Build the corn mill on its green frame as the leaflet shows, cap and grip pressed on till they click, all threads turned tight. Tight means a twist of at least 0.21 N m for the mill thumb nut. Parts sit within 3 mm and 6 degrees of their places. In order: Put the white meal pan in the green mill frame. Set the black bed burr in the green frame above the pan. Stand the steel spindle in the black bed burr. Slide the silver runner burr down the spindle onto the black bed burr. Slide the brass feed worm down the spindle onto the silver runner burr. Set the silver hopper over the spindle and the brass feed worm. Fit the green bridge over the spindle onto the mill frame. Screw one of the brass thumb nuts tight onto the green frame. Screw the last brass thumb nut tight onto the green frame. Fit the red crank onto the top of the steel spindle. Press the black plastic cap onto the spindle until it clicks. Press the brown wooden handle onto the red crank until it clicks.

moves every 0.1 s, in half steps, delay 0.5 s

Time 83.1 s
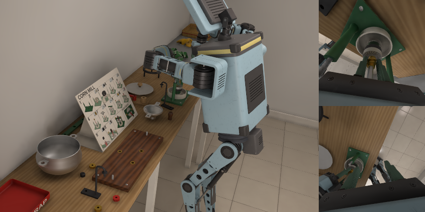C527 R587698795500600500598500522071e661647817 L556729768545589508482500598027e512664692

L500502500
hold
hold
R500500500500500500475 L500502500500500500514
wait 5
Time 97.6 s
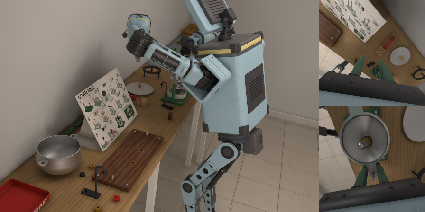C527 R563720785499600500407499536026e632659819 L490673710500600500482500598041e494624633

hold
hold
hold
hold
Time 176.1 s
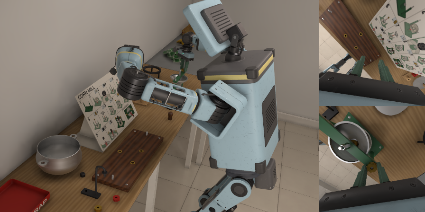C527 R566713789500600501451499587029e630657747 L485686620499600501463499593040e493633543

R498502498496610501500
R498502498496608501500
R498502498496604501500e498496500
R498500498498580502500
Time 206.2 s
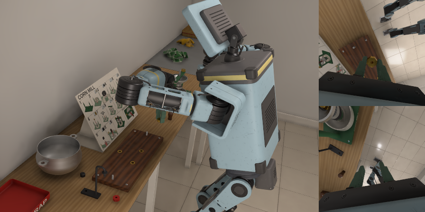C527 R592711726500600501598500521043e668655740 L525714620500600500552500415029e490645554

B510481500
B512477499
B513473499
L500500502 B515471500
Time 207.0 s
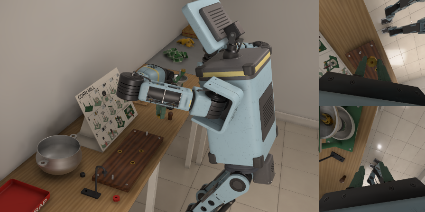C527 R592711738500600501598500521043e668655750 L525714632500600500552500415029e490645564

B519463499
B520463500
B520462500
B519463500
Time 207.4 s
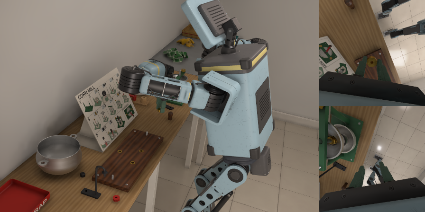C527 R593711754500600501598500521043e668655765 L526714648500600500552500415029e490645579

B518465499
B517467499
B516469500
B514471500
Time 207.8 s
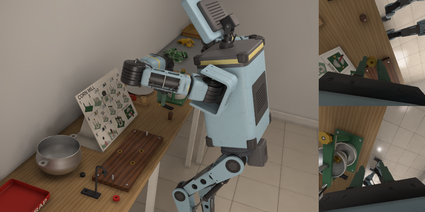C527 R593711772500600501598500520043e669655783 L526714666500600500552500415029e490645598

B513475500
B511479500
B509482500
B507486499
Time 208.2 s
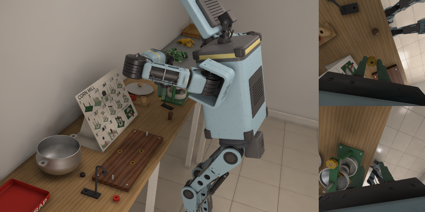C527 R594711788500600501598500520043e670655800 L527714682500600500552500415029e490645615

B505491499
B502495500
hold
hold
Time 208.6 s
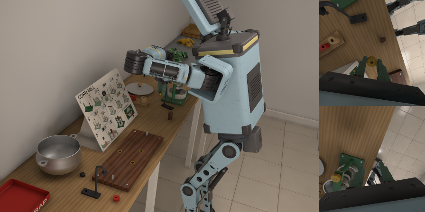C527 R594711801500600501598500520043e670655813 L527714695500600500552500415029e491645628

hold
hold
hold
L509490519
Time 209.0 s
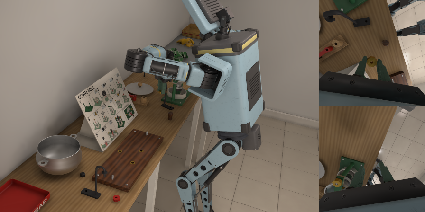C527 R594711806500600501598500520043e670655818 L527714700500600500552500415029e491645633

L517478538500502500500
L524466559500504500500
L531460572500506500500
L535460583500508500500
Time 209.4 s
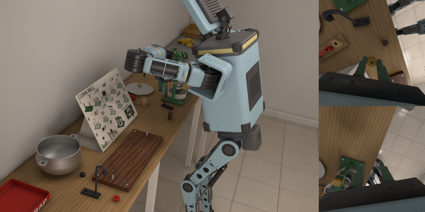C527 R595711805500600501598500520043e670655818 L527714699500600500552500415029e491645633

L537464587500508500500
L540470589502506500500
L540476589502506500500e537484587
L537486585502508500500
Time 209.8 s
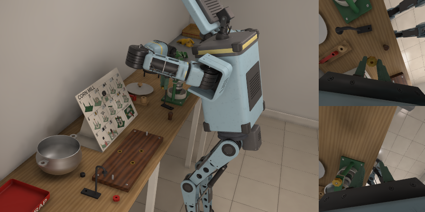C527 R595711805500600501598500520043e670655818 L531708709500600500550500413029e492643641

L534494579502506500500
L530504570500504500500
L524508559500504500500
L517512542
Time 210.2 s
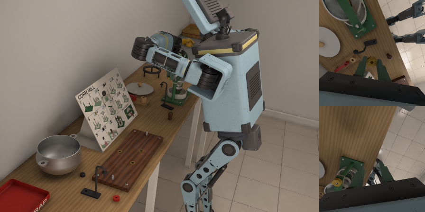C527 R595711805500600501598500520043e670655818 L539701728501600500545499411029e497639661

L511514529
L506512513
hold
hold
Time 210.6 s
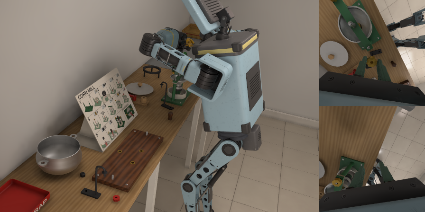C527 R595711805500600501598500520043e670655818 L547700744501600499542499409029e506638677

hold
hold
hold
hold
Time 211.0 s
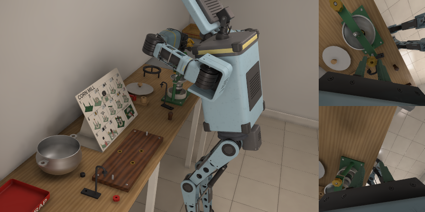C527 R595711805500600501598500520043e670655818 L549703749501600500541499409029e510641683

L500502500
L500506500
L500510500
L500512498
L500512498500500502500
L500510500
L500510500
L500510500
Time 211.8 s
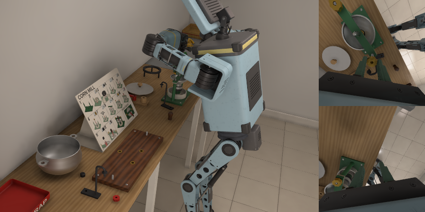C527 R595711805500600501598500520043e670655818 L549703749501600500541499409029e510641683

L500512498
L502510498502500500500
L500508500
L500506500
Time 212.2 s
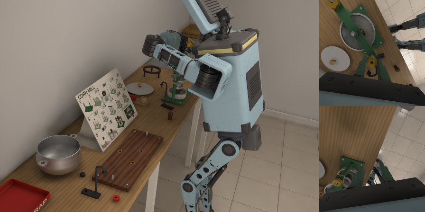C527 R595711805500600501598500520043e670655818 L549706749500600500541500409029e510642684

L500506500
L500506500
L500506500
L500506500
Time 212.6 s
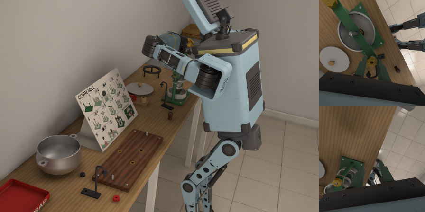C527 R595711805500600501598500520043e670655818 L549708749500600500541500409029e509643683

L498508500
L498508500
L498506500
L498506500
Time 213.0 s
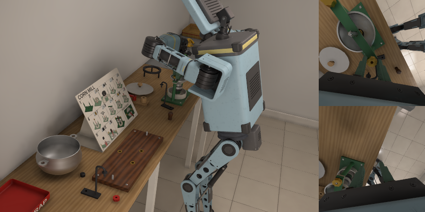C527 R595711805500600501598500520043e670655818 L549710749500600501541501409029e509644684

L498508500
L498506500
L498506500
L498508500
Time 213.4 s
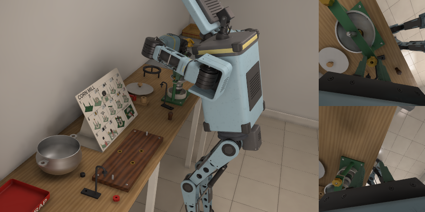C527 R595711805500600501598500520043e670655818 L549711749500600501541500409029e509645684

L498500500500500500500
hold
hold
hold
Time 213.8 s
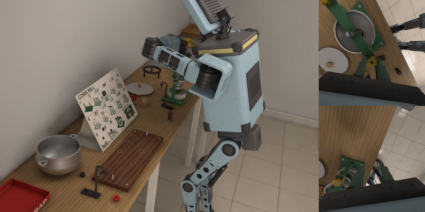C527 R595711805500600501598500520043e670655818 L549712749500600501541500409029e509645684

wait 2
L498500500500544500500
L498500500500588500500
L498500500502604502500
L498500500502606502500
L498500500500606500500
L498500500502606500500
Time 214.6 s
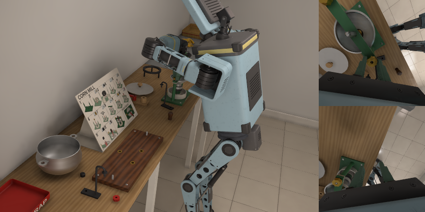C527 R595711805500600501598500520043e670655818 L549712749500600501541500409029e509645684

L498500500502606502500
L500500500502606502500
L500500500502604500500
L500500500500600500500
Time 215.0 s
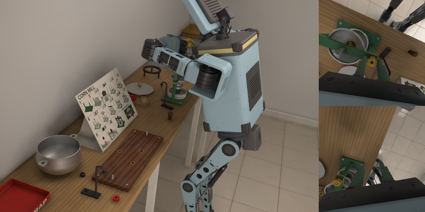C527 R595711805500600501598500520043e670655818 L549712749500600500471500404029e509647684

L500500500500576500500
L500500500502550500500
L500500500500538500500
L500500500500536500500
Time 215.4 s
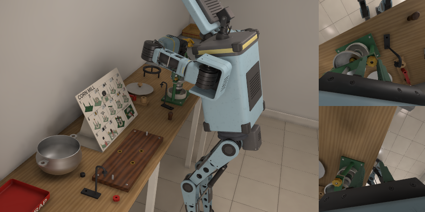C527 R595711805500600501598500520043e670655818 L549712749500600501412501453029e508649684

L500500502500536500500
L500500502500540500500
L500500500502564502500e500496500
L500500500502590502500
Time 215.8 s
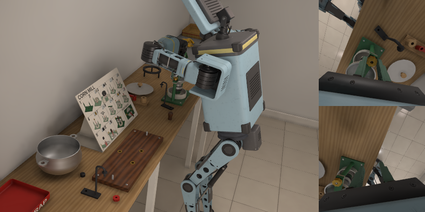C527 R595711805500600501598500520043e670655818 L549712749501600501400500509029e508650683

L500500500502602502500
L500500502502606502500
L500500502502606502500
L500500502502604502500
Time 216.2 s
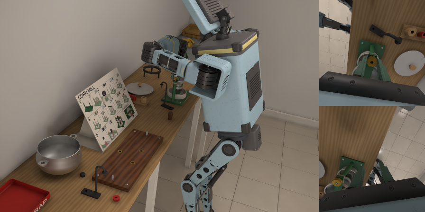C527 R595711805500600501598500520043e670655818 L549712749501600500407500536029e508651684

L500500500502604502500
L500500500502606502500
L500500500502606500500
L500500500502606500500
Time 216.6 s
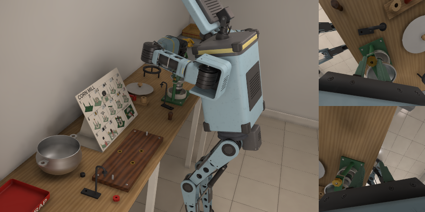C527 R595711805500600501598500520043e670655818 L549712749501600500454500589029e508651683

L500500500502606500500
L500500500502600500500
L500500500502576500500
L500500500502550500500
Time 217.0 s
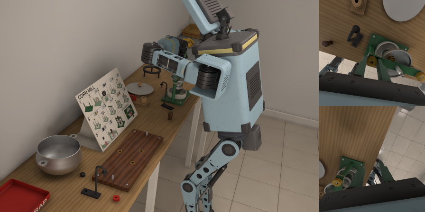C527 R595711805500600501598500520043e670655818 L549712749500600501531500595029e508652683

L500500500500538500500
L500500500500536500500
L500500500500536500500
L500500500500540500500
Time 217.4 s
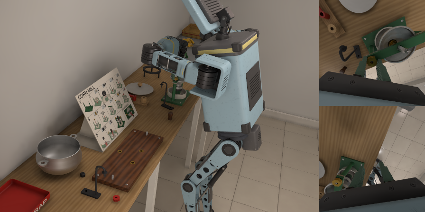C527 R595711805500600501598500520043e670655818 L549712749500600501589499546029e508653683

L500500500500564500500
L500500500500582500500e502494502
L500500500500558502500
L500500500500522502500
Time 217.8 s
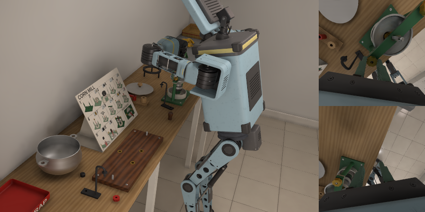C527 R595711805500600501598500520043e670655818 L549713749500600501599499515029e508653683

L500500500500504500500
hold
hold
L500500500500454500510
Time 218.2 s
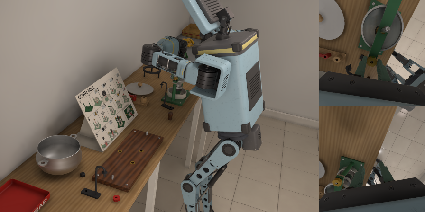C527 R595711805500600501598500520043e670655818 L549713749501600501595499470029e508653683

L500500500500408500508
L500500500500390500500
L500500500500392500500
L500500500498390498500
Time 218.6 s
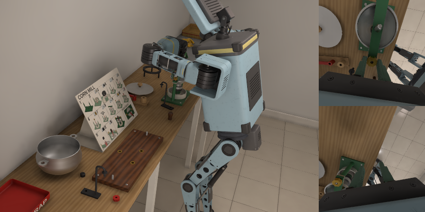C527 R595711805500600501598500520043e670655818 L549713749501600501592500461029e508653683

L500500500500388498500
L500500500500390498500
L498500500500392500500
L500500500498390500500
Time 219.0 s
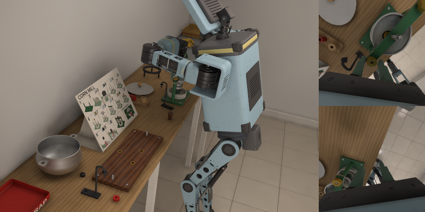C527 R595711805500600501598500520043e670655818 L549713749500600501599500513037e508653683

L500500500500388498500
L500500500500390498500e500492500
L500500500500390500500
L500500500500390500500
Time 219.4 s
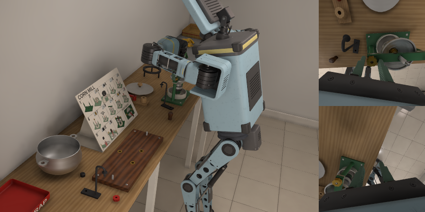C527 R595711805500600501598500520043e670655818 L549712749501600501550499587037e508652683

L500500500500390500500
L500500500500390498500
L500500500500390498500
L500500500498390498500
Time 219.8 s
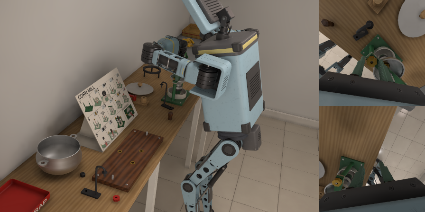C527 R595711805500600501598500520043e670655818 L549713749501600501470500595037e508652683

L500500500498390500500
L500500500500390500500
L500500500500390500500
L500500500500390500500e502488502
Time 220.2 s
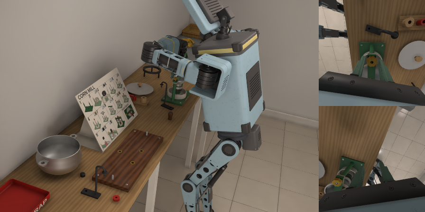C527 R595711805500600501598500520043e670655818 L549713749501600501410500543037e508651683

L500500500500388498500
L500500500500390498500
L500500500498390498500
L500500500498390500500
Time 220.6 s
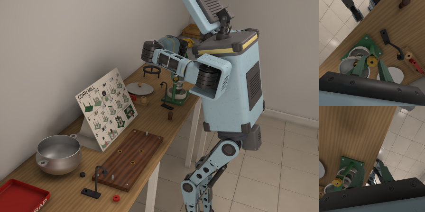C527 R595711805500600501598500520043e670655818 L549713749500600501404501472037e508650683

L500500500498390500500
L500500500500388500500
L500500500500398500500
L500500500500436500500
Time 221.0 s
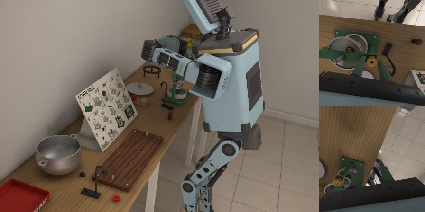C527 R595711805500600501598500520043e670655818 L549713749501600501464501407037e508648683

hold
hold
hold
L500500500500546500486
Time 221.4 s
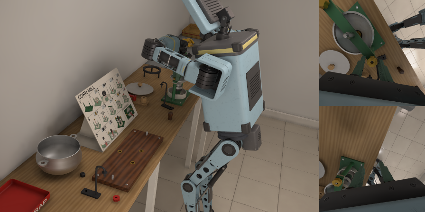C527 R595711805500600501598500520043e670655818 L549713749500600501544501410037e509647684

L500500500500592500500
L500500500500608500500
L498500500500610500500e500502500
L498500500502610500500
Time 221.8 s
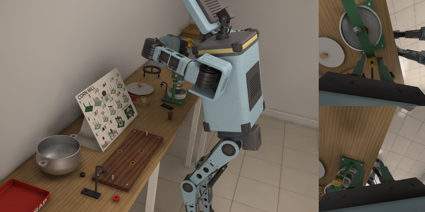C527 R595711805500600501598500520043e670655818 L549713749500600501560501420037e509646684

L498500500502610502492
L500500500502612502500
L500500500500606502500
L500500500500580500500
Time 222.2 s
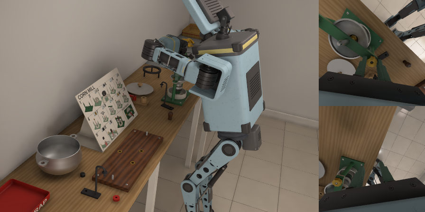C527 R595711805500600501598500520043e670655818 L549713749500600500501500400029e509648684

L500500500500554500500
L500500500500540500500
L500500500502536500500
L500500500502536500500
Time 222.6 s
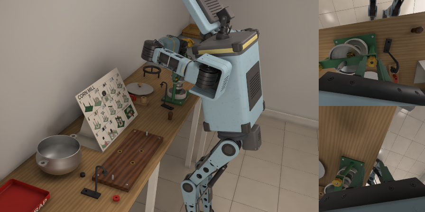C527 R595711805500600501598500520043e670655818 L549713749500600500427501431029e509649683

L500500500500542500500
L500500500500566500500
L500500500500594500500
L500500500500608500500
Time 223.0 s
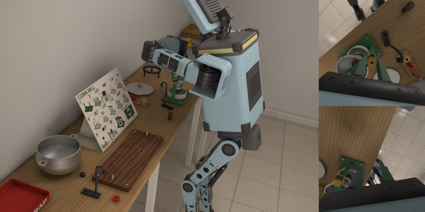C527 R595711805500600501598500520043e670655818 L549713749500600500406500466029e509650684

L500500500502610500500
L500500500502608500500
L500500500502610502500
L500500500500610502500
